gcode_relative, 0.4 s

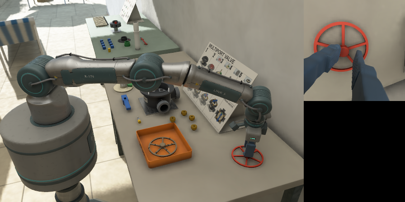R 782 -227 35, 9 18 -98, 45 87 21, 29. Base. Camera 311 -936 749, 12 84 -53, 98 -17 -5

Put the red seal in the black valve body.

G91 G1 X-0.3 Y-3.5 Z-13.4 A0.0 B-0.1 C0.0 S28.9
